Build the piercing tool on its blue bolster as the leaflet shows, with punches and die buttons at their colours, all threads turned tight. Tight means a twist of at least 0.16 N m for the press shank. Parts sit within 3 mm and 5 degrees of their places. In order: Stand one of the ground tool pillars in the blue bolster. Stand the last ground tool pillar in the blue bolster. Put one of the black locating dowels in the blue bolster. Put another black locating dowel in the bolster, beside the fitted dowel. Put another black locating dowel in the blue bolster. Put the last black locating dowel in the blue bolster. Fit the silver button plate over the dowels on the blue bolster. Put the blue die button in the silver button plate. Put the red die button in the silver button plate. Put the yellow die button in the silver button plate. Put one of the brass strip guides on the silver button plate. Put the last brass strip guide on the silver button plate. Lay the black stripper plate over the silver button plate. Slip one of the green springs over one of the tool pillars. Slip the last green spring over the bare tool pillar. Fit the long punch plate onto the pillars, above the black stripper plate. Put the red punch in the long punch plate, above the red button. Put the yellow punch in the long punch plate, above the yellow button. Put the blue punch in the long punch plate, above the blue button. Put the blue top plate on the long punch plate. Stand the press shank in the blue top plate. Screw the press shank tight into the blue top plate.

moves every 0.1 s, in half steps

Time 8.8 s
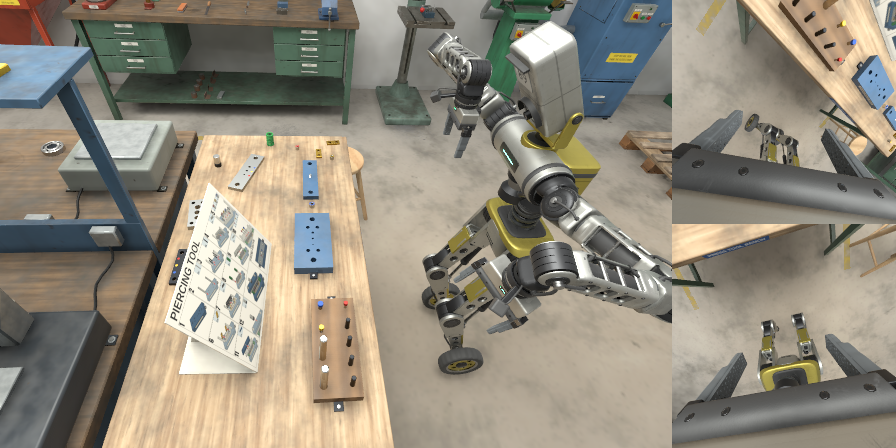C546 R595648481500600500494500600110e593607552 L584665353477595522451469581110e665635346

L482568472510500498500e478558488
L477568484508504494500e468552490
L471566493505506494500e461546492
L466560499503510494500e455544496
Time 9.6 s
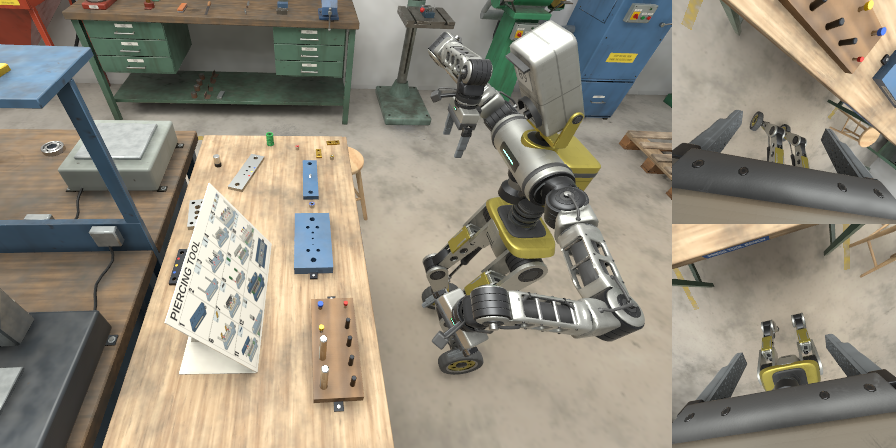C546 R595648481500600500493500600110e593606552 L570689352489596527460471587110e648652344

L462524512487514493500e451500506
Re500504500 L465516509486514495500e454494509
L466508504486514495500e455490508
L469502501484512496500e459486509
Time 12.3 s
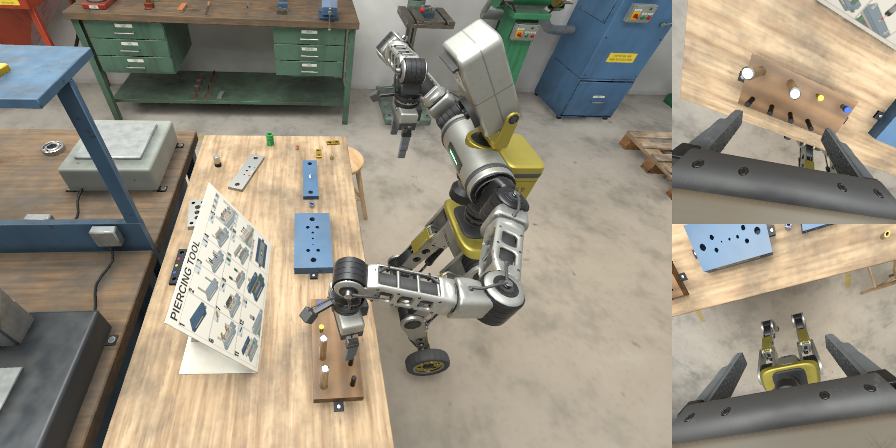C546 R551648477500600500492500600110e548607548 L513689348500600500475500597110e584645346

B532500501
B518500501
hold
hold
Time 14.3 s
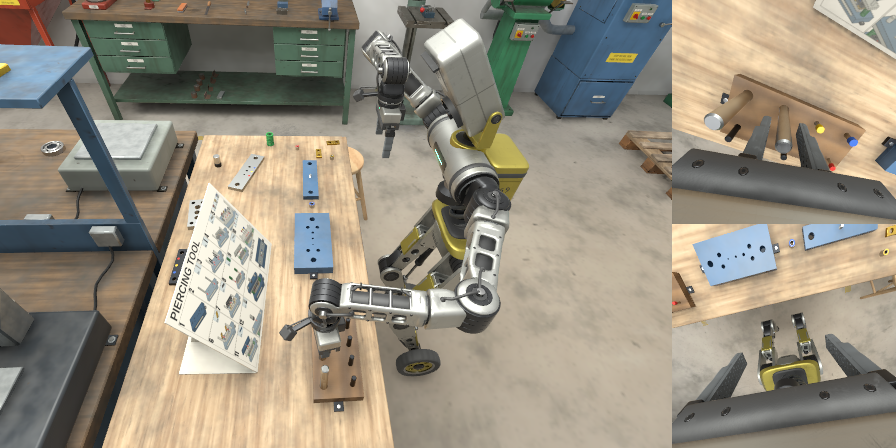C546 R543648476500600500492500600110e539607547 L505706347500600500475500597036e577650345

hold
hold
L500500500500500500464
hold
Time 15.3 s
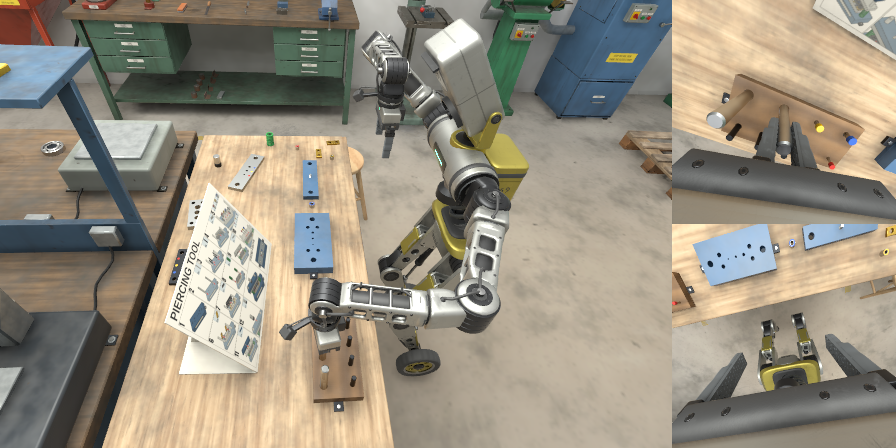C546 R543648476500600500492500600110e539607547 L505704347500600500475500597017e577650345

L499444510
L496436531
L493436558500498500500e485476508
L490456585500496500500e479478511
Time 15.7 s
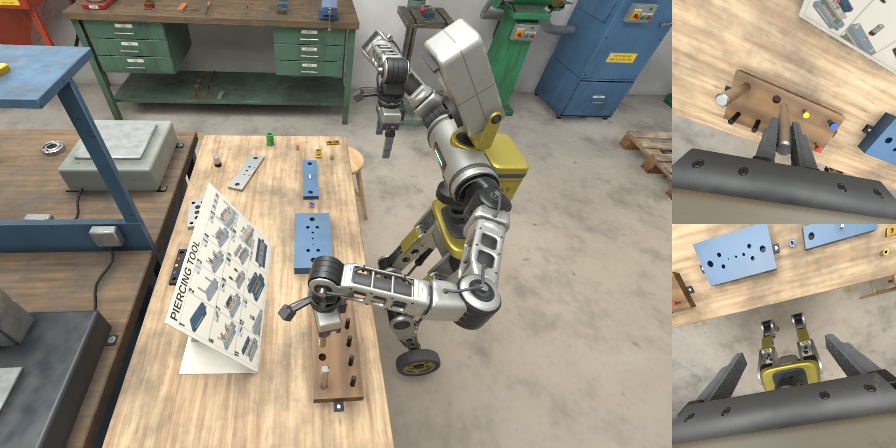C546 R543648476500600500492500600110e539607547 L504692353500600500474500597017e575646346

L487480602500496500500
L488496608500496500500
L486500610500496500500
L488500611500494500500
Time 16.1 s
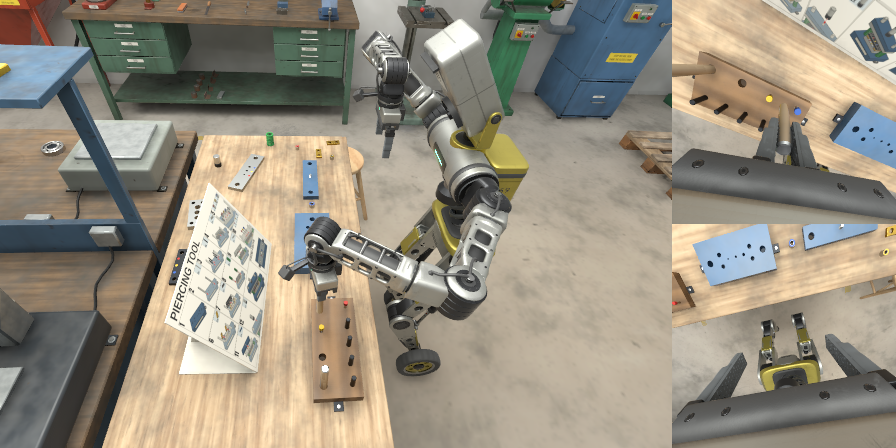C546 R543648476500600500492500600110e539607547 L501690376500600500471500596017e568644349

L488498611
L486498610501496501500e446492538
L486498610501496501500e449486540
L486498610500496500500
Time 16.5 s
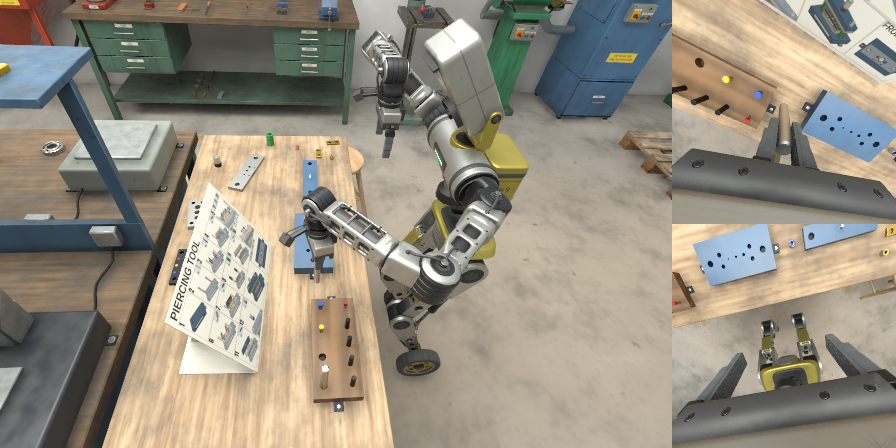C546 R543648476500600500492500600110e539607547 L499690399500600500468500595017e557643357

L488498611500496500500
L488498611501496501500
L488498608501496501500
L488498608500496500500e449488573
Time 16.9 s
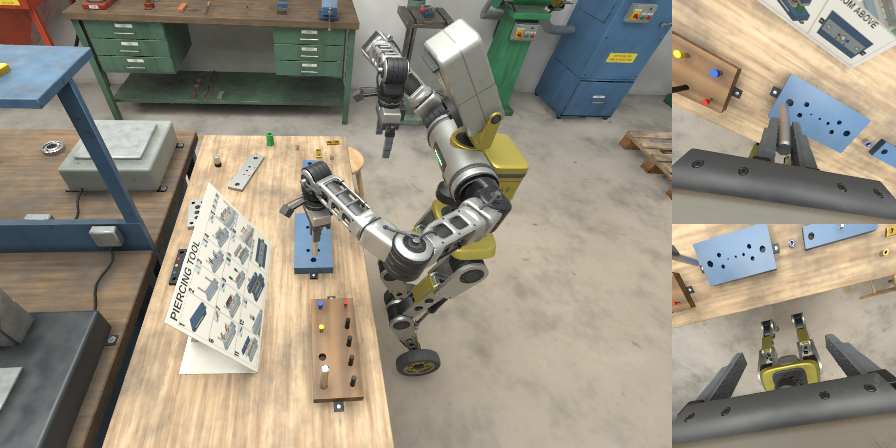C546 R543648476500600500492500600110e539607547 L496690423500600500465500594017e545642370

L486500610500494500500
L486498610
L488498608501496501500
L488498608501496501500
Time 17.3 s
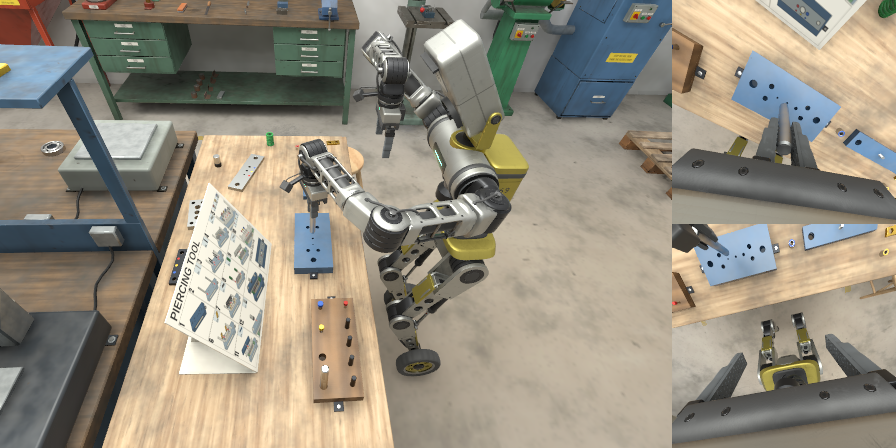C546 R543648476500600500492500600110e539607547 L493690446500600500462500592017e535641388

L488502608500496500500
L490518591500496500500e480504584
L493538570e488514560
L495542538501498501500e493518534
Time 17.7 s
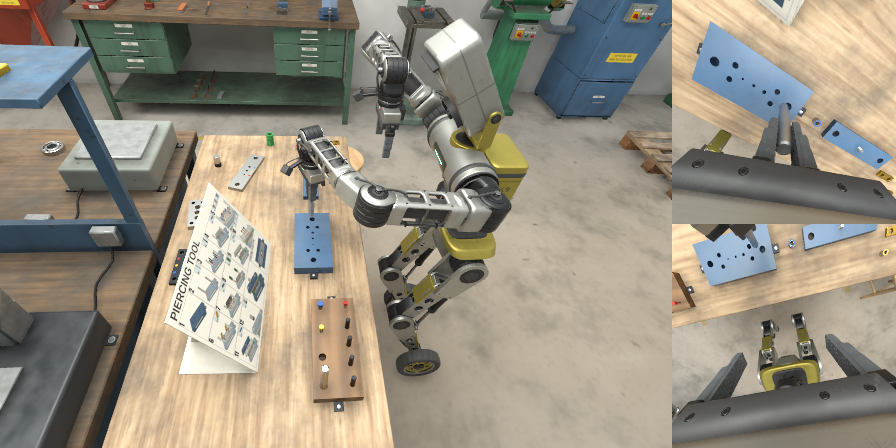C546 R543648477500600500492500600110e539607547 L491694466500600500459500591017e531642405

L496536516e496514516
L499518504e500510500
Le499502501
hold
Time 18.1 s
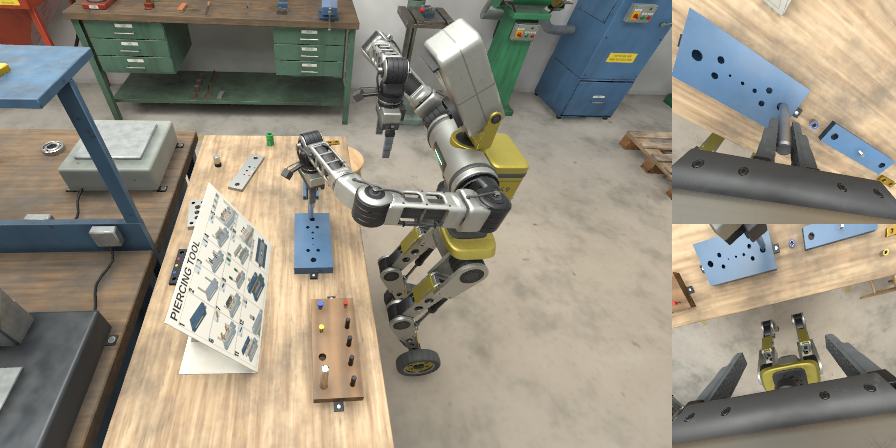C546 R543648476500600500492500600110e539607547 L491699468500600500459500591017e530644407

hold
hold
L504500498
L506502497
L508504497
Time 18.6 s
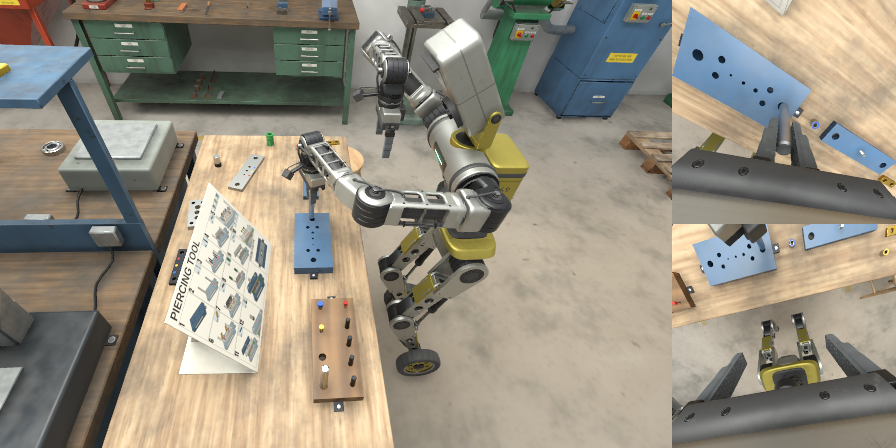C546 R543648476500600500492500600110e539607547 L491699467500600500459500591017e530644407

L507504498
L504506498
L500508500
L500510500
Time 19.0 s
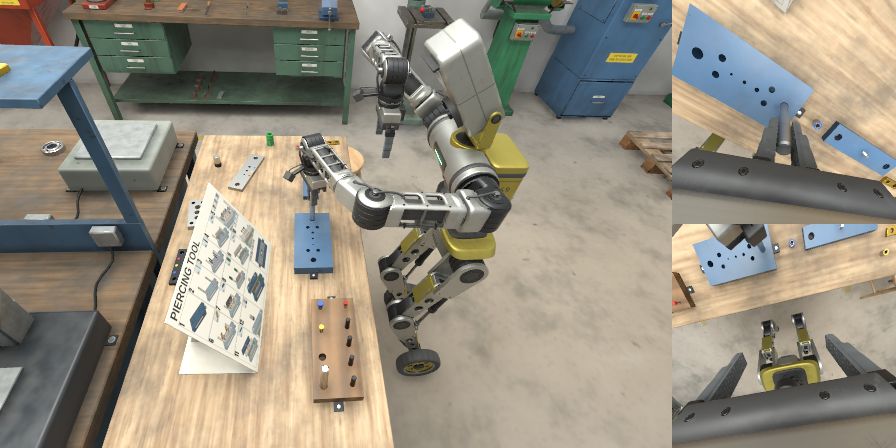C546 R543648476500600500492500600110e539607547 L492701467500600500459500591017e530645406

L500510500
L500508500
L500508500
L501508501
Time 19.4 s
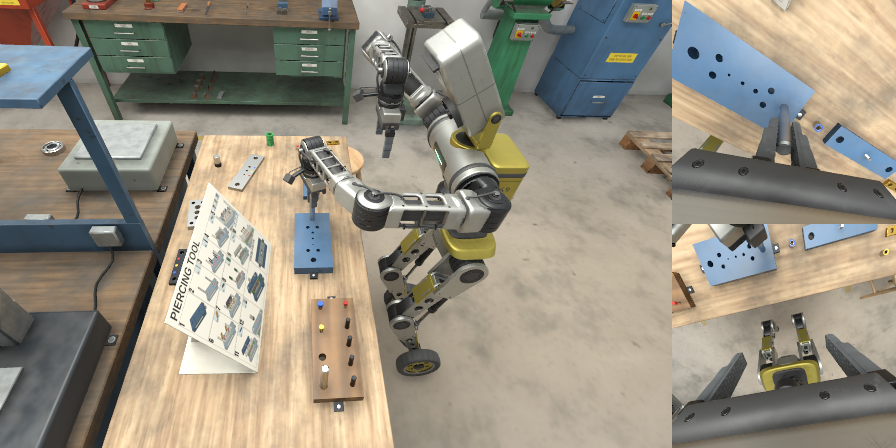C546 R543648476500600500492500600110e539607547 L492703467500600500459500591017e530646406

L501508501
L500508500
L500510500
L500510500
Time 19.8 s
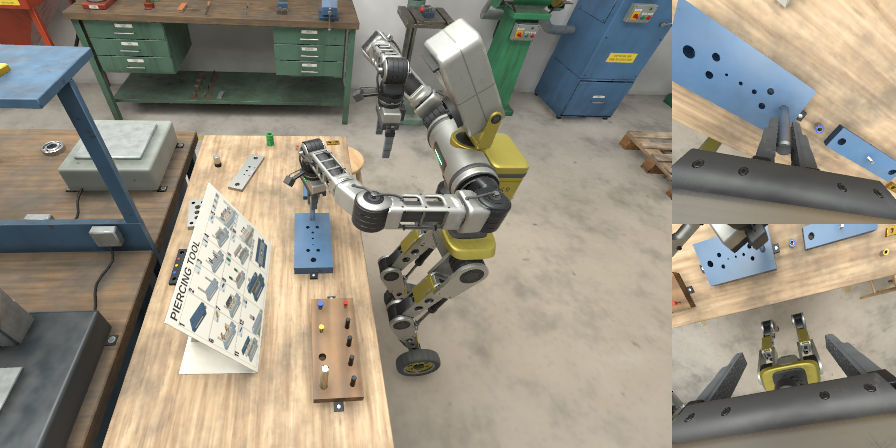C546 R543648476500600500492500600110e539607547 L492705467500600500459500591017e530648406

L500508500
hold
hold
L500500500500500500512
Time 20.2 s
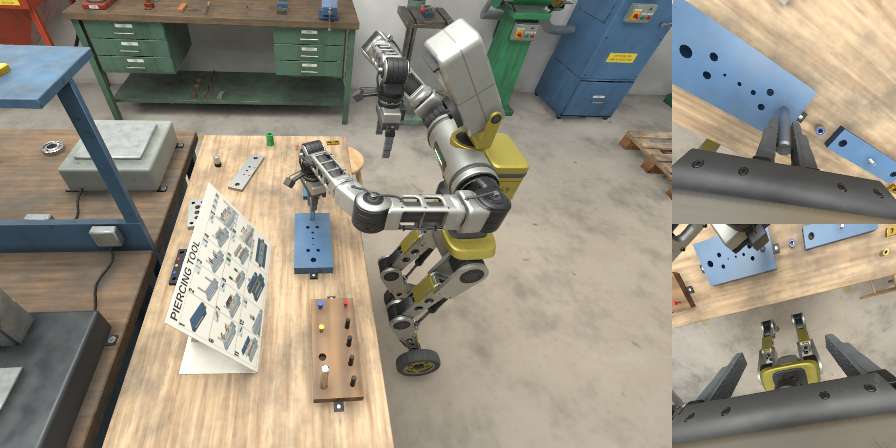C546 R543648476500600500492500600110e539607547 L492706467500600500459500591017e530648406

hold
L500498500
L501488499
L500472500
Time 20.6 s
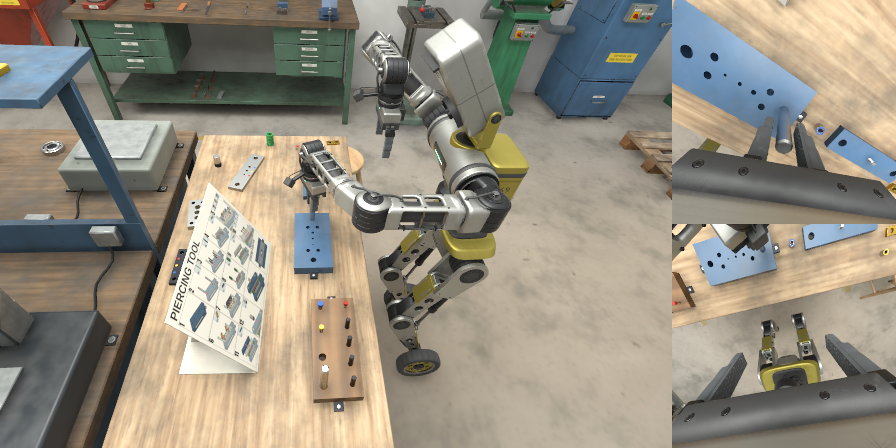C546 R543648476500600500492500600110e539607547 L492705467500600500459500591029e530648406

L500454500
L500444500
L501442496
L502448489
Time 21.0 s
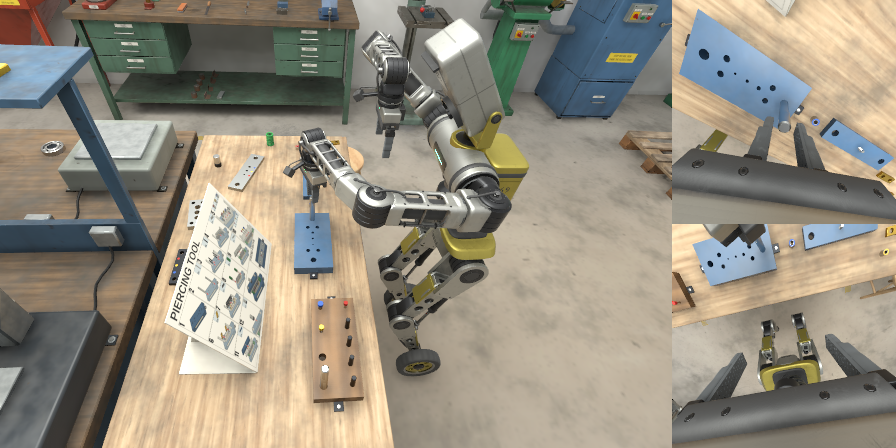C546 R543648476500600500492500600110e539607547 L492694467500600500459500591029e530643406

L504466460500498500500e507478466
L507486430e514486434
L509498405500496500500
L510500395
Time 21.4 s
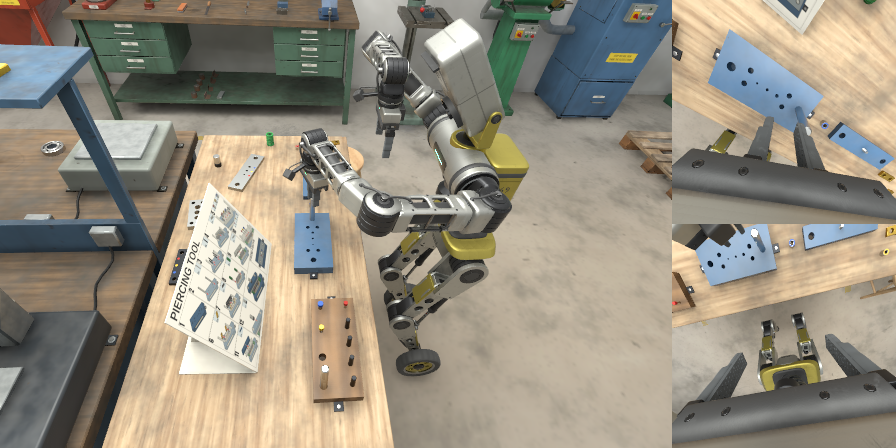C546 R543648476500600500492500600110e539607547 L493690454499600500457500590029e533640393

L510498392499496499500
L512498392500496497500
L512500392501496499500e543500420
L511500391500496500503
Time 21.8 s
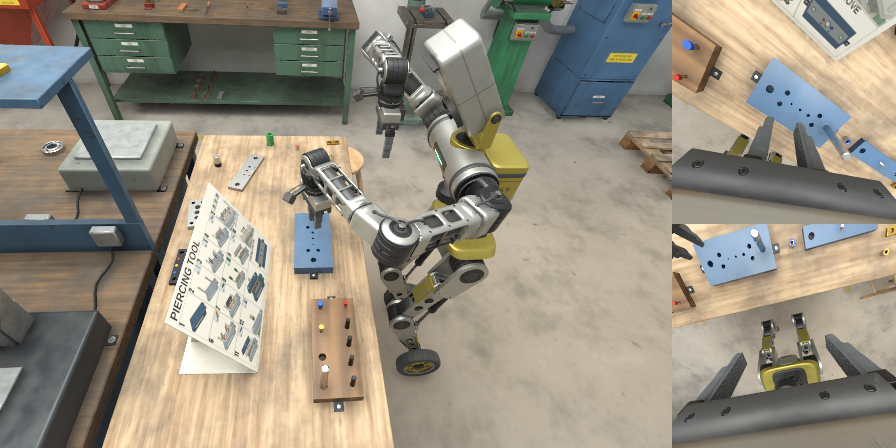C546 R543648476500600500492500600110e539607547 L496690431500600501455499589029e542641375

L510498392499496499500
L511498393499496499500
L512500392500496500500
L511498391500496500500
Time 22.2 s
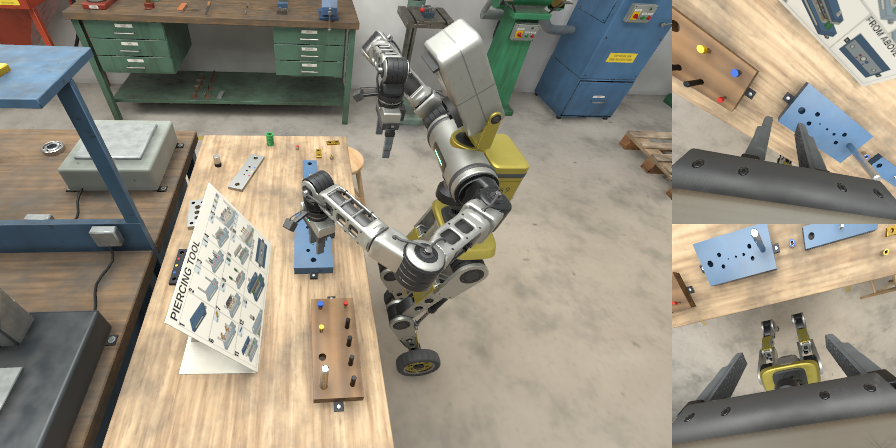C546 R543648476500600500492500600110e539607547 L498689408500600501452499588032e553643361

L510498392499496499500e552502455
L511500393499496499500e553498459
L511500393500496500500
L511498391500496500503
